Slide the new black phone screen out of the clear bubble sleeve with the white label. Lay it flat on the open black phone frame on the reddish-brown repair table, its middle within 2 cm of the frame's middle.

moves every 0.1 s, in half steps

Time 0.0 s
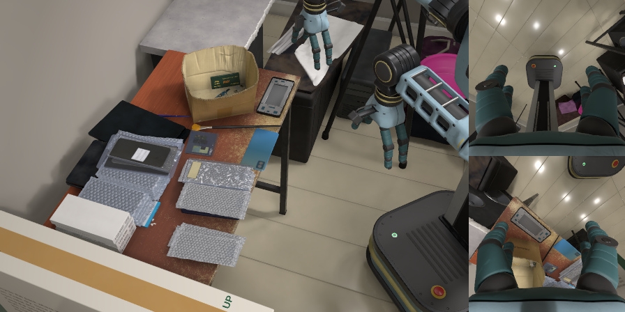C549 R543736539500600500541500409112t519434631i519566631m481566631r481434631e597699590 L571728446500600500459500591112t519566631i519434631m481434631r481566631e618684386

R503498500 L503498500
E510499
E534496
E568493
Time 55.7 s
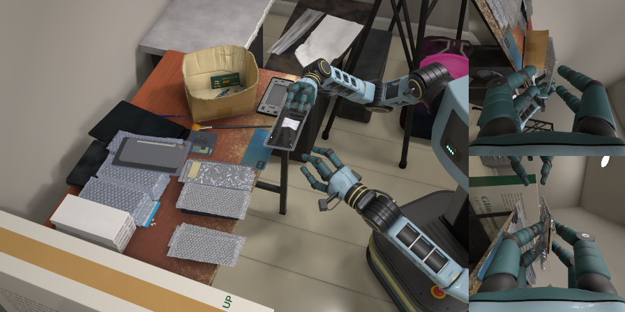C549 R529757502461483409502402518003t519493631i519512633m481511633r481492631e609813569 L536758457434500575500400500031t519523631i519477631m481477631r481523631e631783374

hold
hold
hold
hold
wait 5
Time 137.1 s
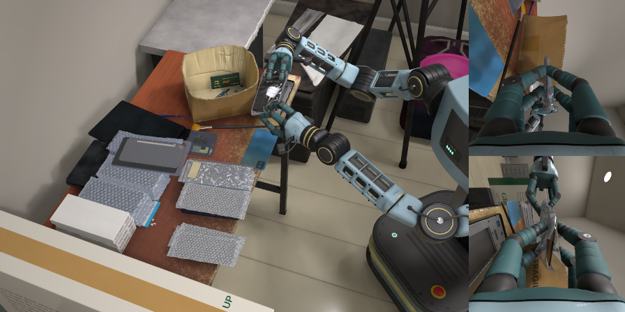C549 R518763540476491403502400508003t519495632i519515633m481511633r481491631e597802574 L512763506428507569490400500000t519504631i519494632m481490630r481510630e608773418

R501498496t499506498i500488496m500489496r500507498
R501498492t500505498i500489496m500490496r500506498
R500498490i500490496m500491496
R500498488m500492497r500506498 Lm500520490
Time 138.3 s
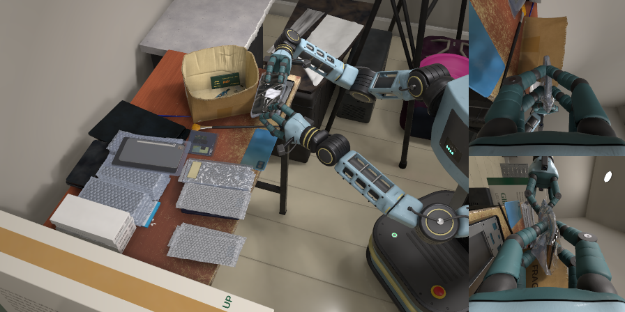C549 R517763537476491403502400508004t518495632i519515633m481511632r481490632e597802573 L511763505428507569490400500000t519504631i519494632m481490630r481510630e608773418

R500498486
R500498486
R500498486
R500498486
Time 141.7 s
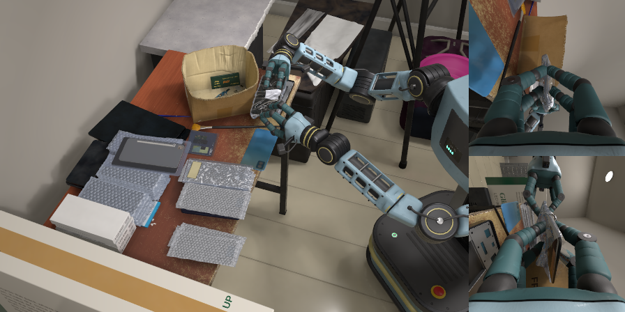C549 R516763532475491403502400508003t518494632i519514632m481511633r481491631e596803572 L512763506428507569490400500000t519508630i519494630m481489630r481510630e608773418

Ri500475488 L505496503t500515501i500485500m500490501r500511502
L501496494i500486501m500490502r500511502
L500494486t500504500i500493500m500495501
L498496476i500498500m500499500r500505500
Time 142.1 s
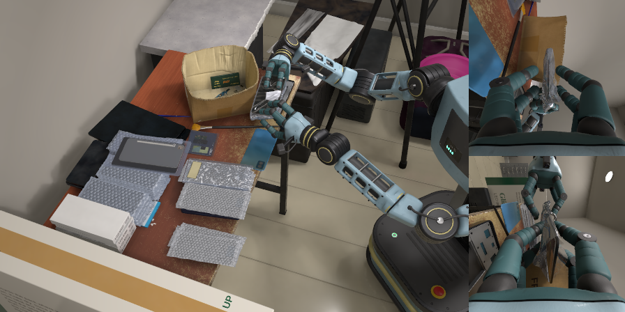C549 R516763531476491403502400508003t519494632i519513632m481511632r481491631e596803572 L511763505428507569490400500025t519520631i519480631m481480631r481521631e608773418

L498496472r500501500
L496496472r500499500
L496498474r500498500e501484480
L499498484e498486488
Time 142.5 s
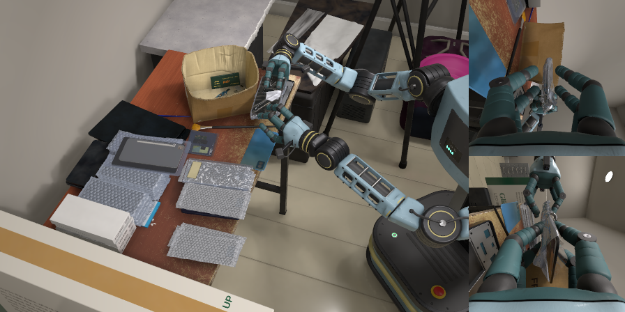C549 R516763531476491403502400508003t519494632i519513632m481511632r481491631e596803572 L510763501428507569490400500024t519520631i519480631m481480631r481521631e608772415

Rm500476488 Le499492494
hold
hold
hold
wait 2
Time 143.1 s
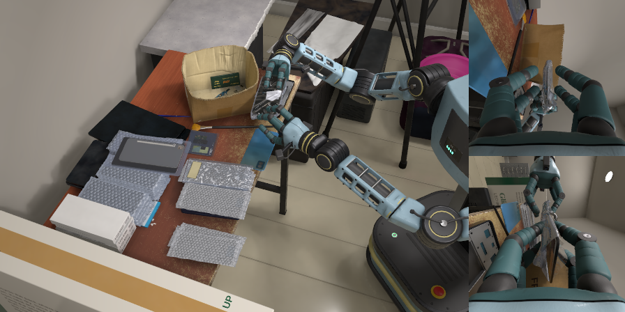C549 R516763531476491403502400508003t519494632i519513632m481511632r481491631e596803572 L510763500428507569490400500024t519520631i519480631m481480631r481521631e608771414

hold
hold
hold
hold
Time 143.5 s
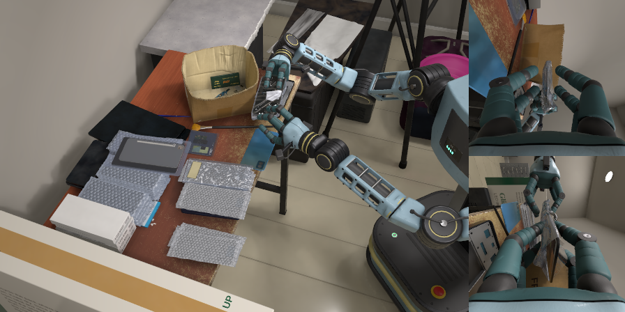C549 R516763531476491403502400508003t518494632i519513632m481511632r481491631e596803572 L510763500428507569490400500024t519520631i519480631m481480631r481521631e608771414

hold
hold
hold
hold
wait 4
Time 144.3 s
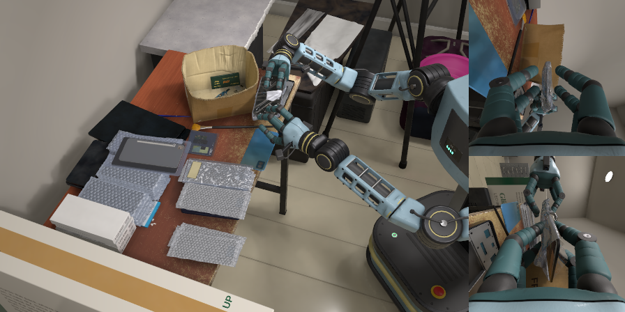C549 R516763531476491403502400508003t518494632i519513632m481511632r481491631e596803572 L510763500428507569490400500024t519520631i519480631m481480631r481521631e608771414

hold
L495500497t500499500i500501500m500501500r500499500
L485502492t500497499i500504499m500504499r500495498
L478502491t500501500i500500501m500500501r500499500
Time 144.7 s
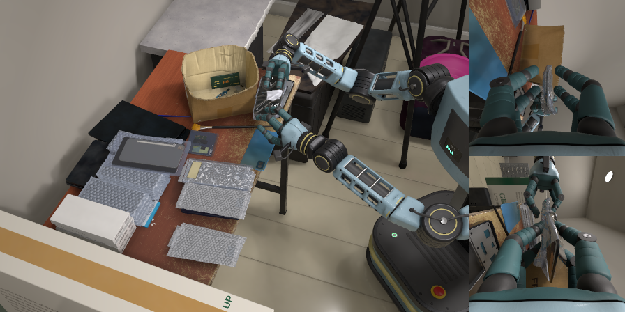C549 R516763531476491403502400508003t518494632i519513632m481511632r481491631e596803572 L508763500428507569490400500021t519518630i519481631m481482631r481518631e608770414

L480502489t500500501i500500501
L487500492t500501501m500499501
hold
hold
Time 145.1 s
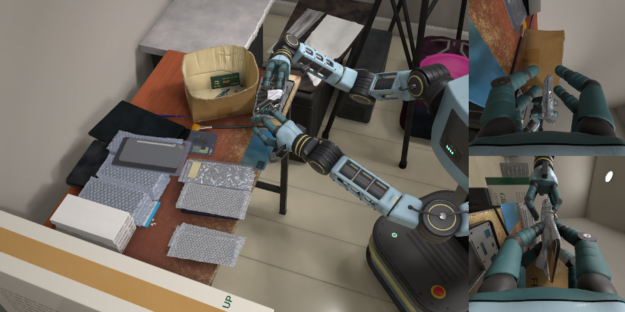C549 R516763531476491403502400508003t518494632i519513632m481511633r481492631e596803572 L506763499428507569490400500023t519519631i519481632m481481632r481519631e608769417

Lt500494500i500506500m500506500r500495500
hold
Lt500494500i500507500m500506500r500495500
Lt500494500i500506500m500506500r500495500
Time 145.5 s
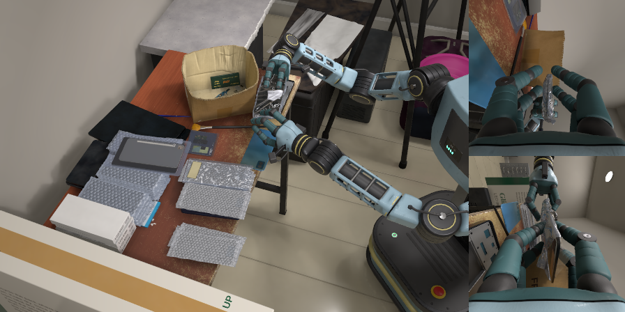C549 R516763531476491403502400508003t518494632i519513632m481511633r481492631e596803572 L506763499428507569490400500010t519513631i519487632m481486632r481514631e608769417

Rr500520490 Lt500494500i500506500m500506500r500495500
Lt500494500i500506500m500506500r500495500
Rm500475487 Lt500494500i500506500m500506500r500495500
Lt500494500i500506500m500506500r500495500
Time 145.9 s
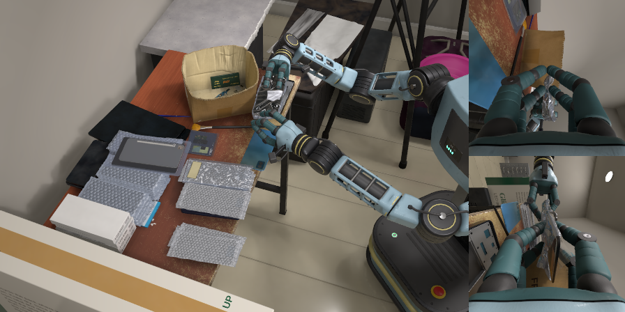C549 R516763531476491403502400508003t518494632i519513632m481512633r481493630e596803572 L506763499428507569490400500000t519506632i519493632m481492632r481510632e608769417

Lt500494499i500507499m500507499r500494499
Lt500494499i500507499m500507499r500493499
Lr500492499
Lt500494497i500509496m500509496r500492496
Lt500489495i500516492m500516492r500485493
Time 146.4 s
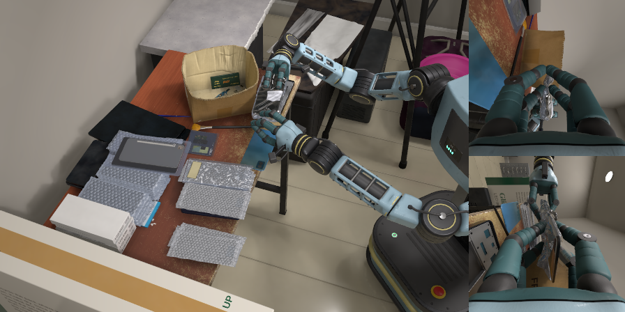C549 R516763531476491403502400508003t518494632i519513632m481512633r481493630e596803572 L506763499428507569490400500000t519505633i519493634m481493634r481510633e608769417

Lt500486492i500522488m500522488r500479489
Lt500485493i500522488m500522488r500478489
Li500522488
Lt500486493
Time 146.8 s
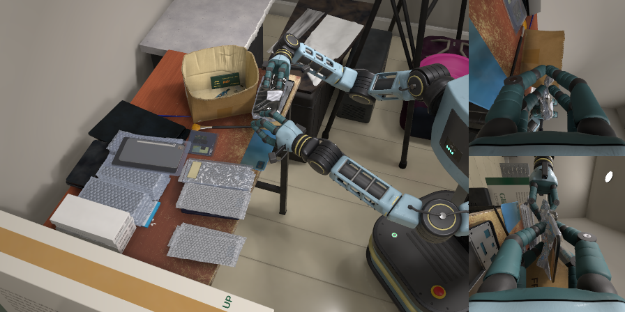C549 R516763531476491403502400508003t518494632i519513632m481512633r481492630e596803572 L506763499428507569490400500000t519504632i519493633m481493633r481510633e608769417

Rt501516492 L506498499
hold
hold
hold
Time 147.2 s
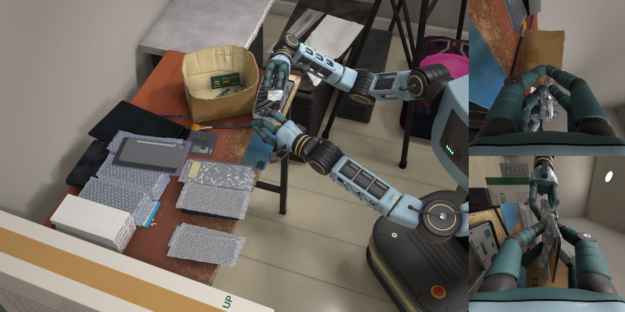C549 R516763531476491403502400508003t519494632i519514633m481511633r481492631e596803572 L506763499428507569490400500000t519504632i519493633m481494633r481510633e608769417

hold
hold
hold
hold
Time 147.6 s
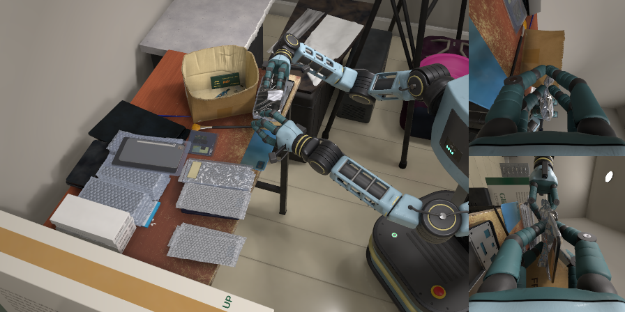C549 R516763531476491403502400508003t519494632i519514633m481511633r481492631e596803572 L506763499428507569490400500000t519504632i519493633m481494633r481510633e608769417

hold
hold
hold
hold
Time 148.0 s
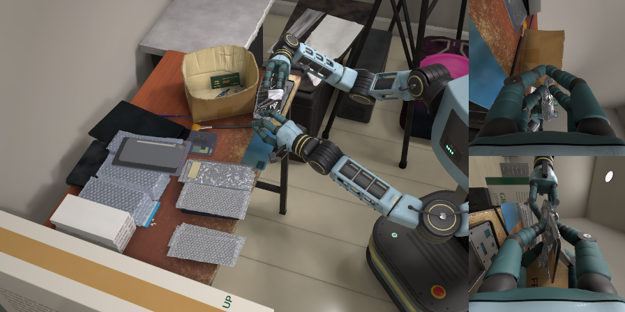C549 R516763531475491403502400508003t519495632i519514633m481512633r481492631e596803572 L506763499428507569490400500000t519504632i519493633m481494633r481510633e608769417

hold
hold
hold
hold
